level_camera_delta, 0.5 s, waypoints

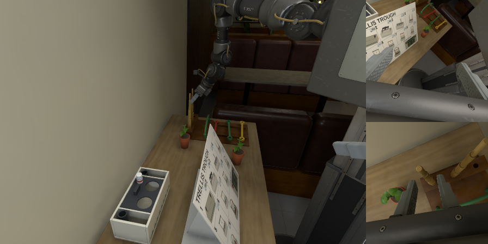R 59 461 1084, -52 83 21, 38 0 92, 34. L 306 178 280, -11 54 83, 92 -25 29, 110. Camera 695, 0 49 87, 100 0 0

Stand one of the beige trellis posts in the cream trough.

R478535508 L500500500500500500500
